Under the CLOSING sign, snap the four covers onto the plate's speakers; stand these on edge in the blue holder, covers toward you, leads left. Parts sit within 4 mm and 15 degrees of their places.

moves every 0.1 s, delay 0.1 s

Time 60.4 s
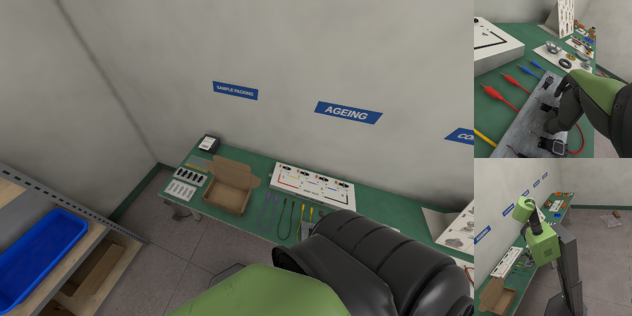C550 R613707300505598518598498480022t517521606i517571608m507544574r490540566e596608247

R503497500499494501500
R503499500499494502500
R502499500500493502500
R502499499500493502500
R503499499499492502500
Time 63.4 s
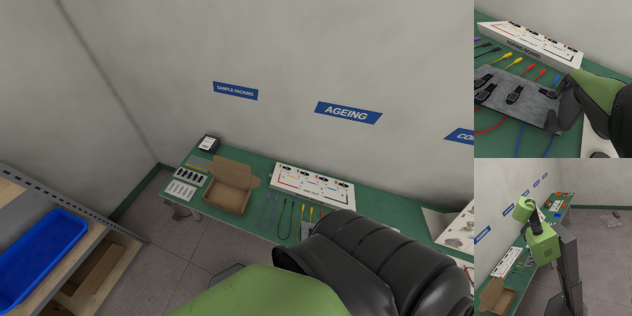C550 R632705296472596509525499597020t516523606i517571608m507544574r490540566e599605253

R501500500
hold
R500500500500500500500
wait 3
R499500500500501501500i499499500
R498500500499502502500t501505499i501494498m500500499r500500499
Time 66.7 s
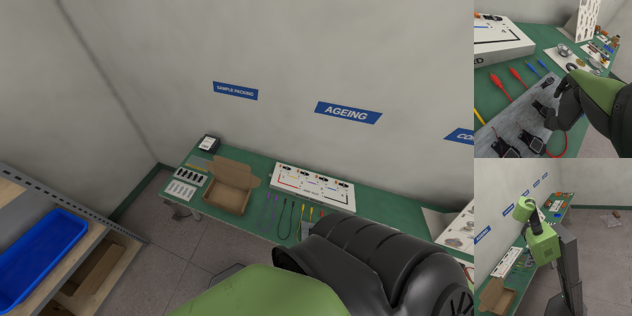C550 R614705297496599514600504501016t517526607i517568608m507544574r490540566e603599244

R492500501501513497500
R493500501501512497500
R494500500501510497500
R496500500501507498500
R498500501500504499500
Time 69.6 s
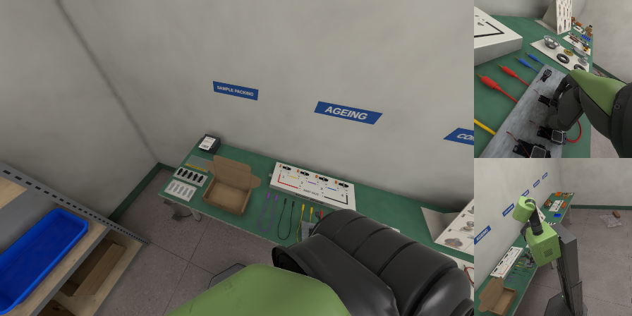C550 R610710299505599514597498476009t518529605i518562607m507544573r490540565e593611247

Rm500500497
Rm500500497r500501498
hold
Rt500501500i501498499
R501500500
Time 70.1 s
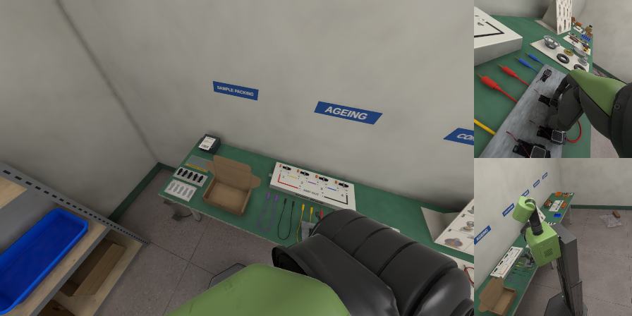C550 R610710299506599514597498476009t518529605i518562607m507544569r490541561e593611247

R501497500
R501494500500500499500i500498500
R501492500500498499500
R500493500500496500500t500502500i500498500
R500494500500495501500
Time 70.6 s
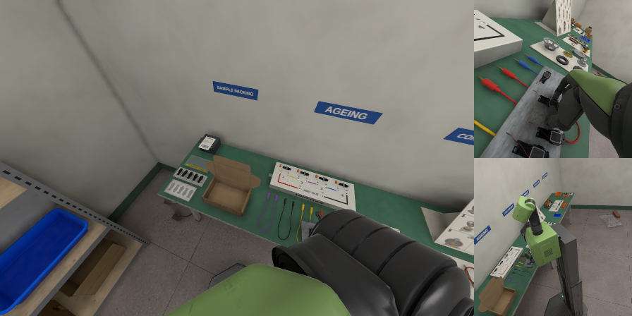C550 R610708298506599514597497477008t518530606i518562608m507544568r490541561e594610246

R500495500500494502500i500497499
R502497499500494502500
R502498500500494502500
R502499500500494502500
R502499500500493502500
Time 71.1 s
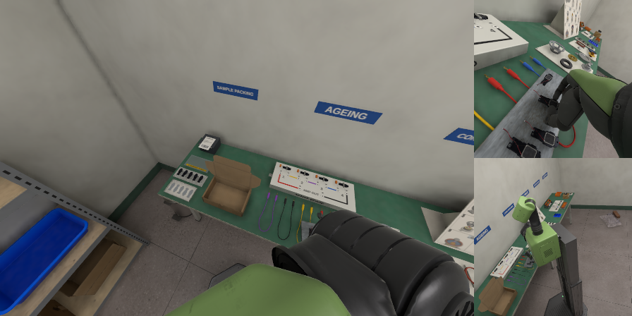C550 R611706298502599514599500488008t518530607i518562608m507544568r490541561e597606245

R503499499499492502500
R505500498499490503500
R507500498499488504500
R509499498499486504500
R508499498499485504500
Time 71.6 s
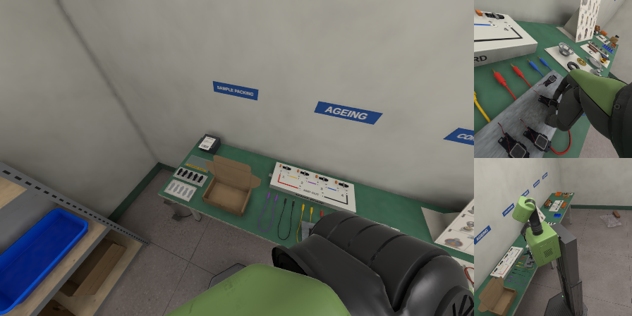C550 R613706298495599513600505505008t518530607i518562608m507544568r490541561e601601244

R508499498499485504500
R508500498499485504500
R508500499499485504500
R508500498499485504500
R508499498499484504500
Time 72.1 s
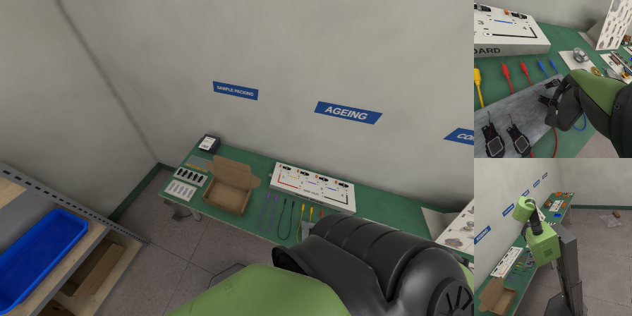C550 R617706297484598507594513533008t518530607i518562608m507544568r490541561e606594244

R508499499500484505500
R508500499500484505500
R509500499500483504500
R508500499501483504500
R508500499502483505500
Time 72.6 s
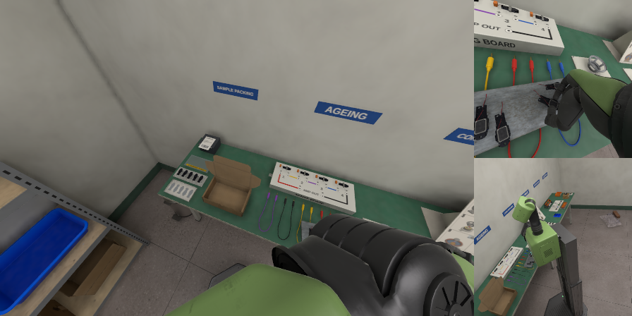C550 R621706296475597500578520559008t518530607i518562608m507544568r490541561e609590246

R508500499504482505500
R508501499505482505500
R507501498507482504500
R507500498508483503500
R507499498509484501500
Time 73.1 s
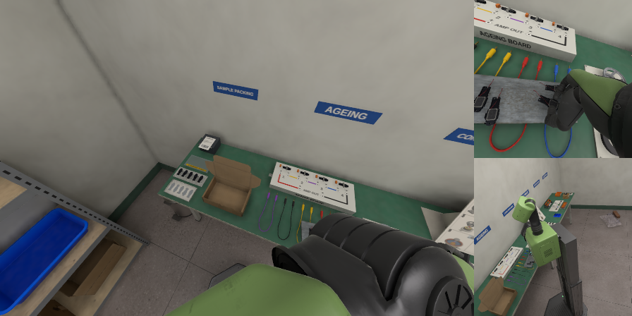C550 R625706295467594498552520583008t518530607i518562608m507544568r490541561e607593247

R507500498510485500500
R507500498511487499500
R506500498510489497500
R505500498508492496500
R503499499505495497500
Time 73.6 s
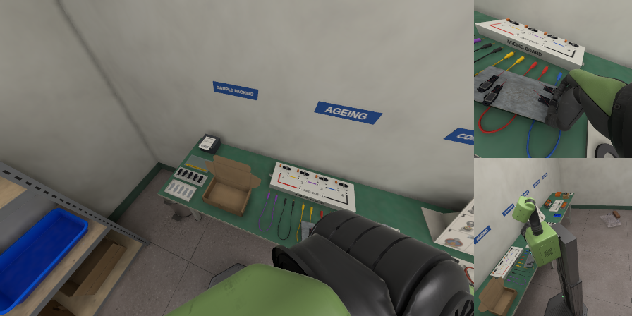C550 R629706294468594506528503596008t518530607i518562608m507544568r490541561e601603251

R502499499502497498500
hold
R501500499500499499500
hold
R500500500
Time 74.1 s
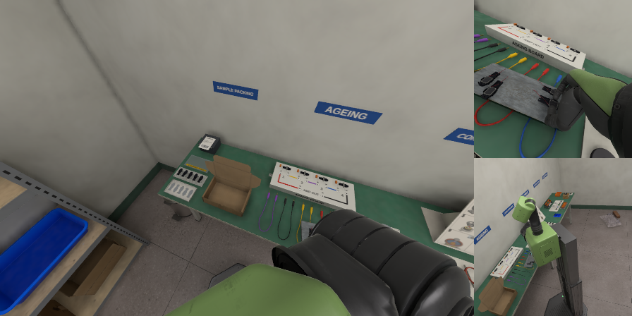C550 R631706293471595509522498597008t518530607i518562608m507544568r490541561e599605252

hold
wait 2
R500502500500501499500
R500504500
R499506500499502499500
R499506500498502498500
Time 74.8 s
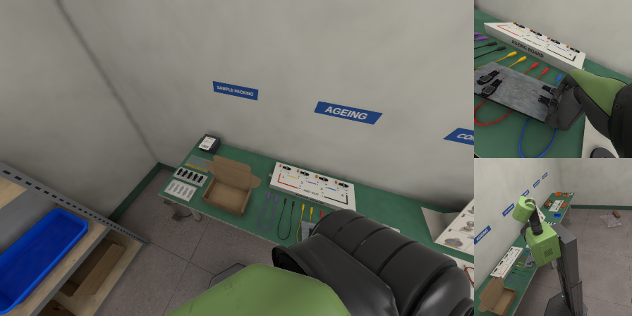C550 R631706293472596509523498597008t518530607i518562608m507544568r490541561e598606253

R499506500499502498500
R500507499501502498500
hold
R499502500500500499500
hold
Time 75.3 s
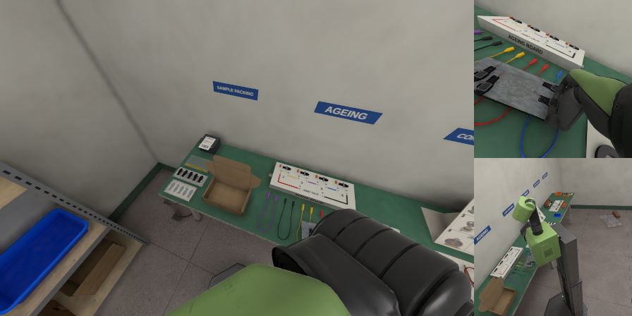C550 R631710293475596510526497596007t518531606i518562608m507544568r490541561e596609254

hold
Ri501497499
Ri500499500
Rt500499500i500501500
Rt500497501i500502500
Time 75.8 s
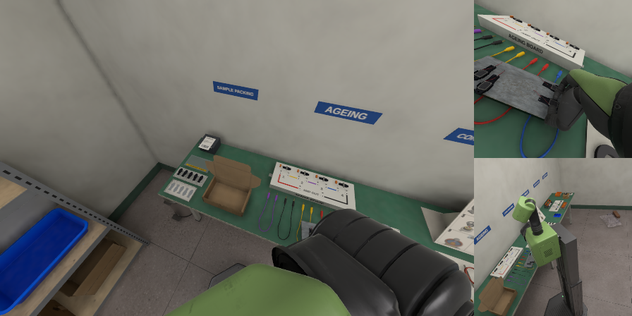C550 R631710293476597509526498597007t518531606i518562608m507544568r490541561e596608254

R500500500t500496502i500503500
Rt499495500i499504499
Ri499504500m500500503r500499502
Rt499497500m500500504r500499504
Rt500499500i500501500m500500504
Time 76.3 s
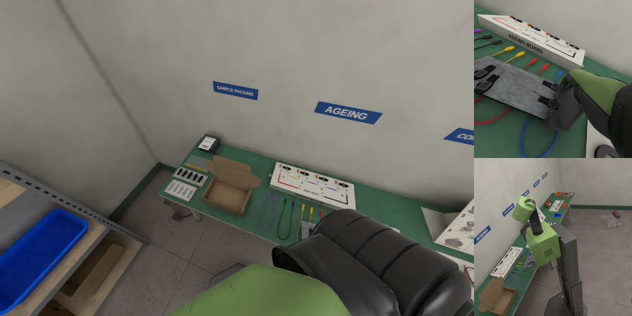C550 R631710293476597509526498597015t518526606i517567608m507544569r490541561e596608254

Rm500500503r500500503
Rt500501500
hold
R500498500
R500491500498498503500
R498483501496497505500
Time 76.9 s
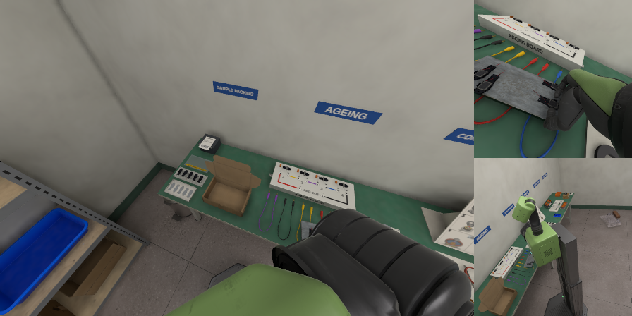C550 R631710293475596509526498597016t518525607i517568608m507544574r490540566e596608254

R495486501493501505500
R492494501490506502500
R489498501488510500500
R487499501488513498500
R486500501490515496500
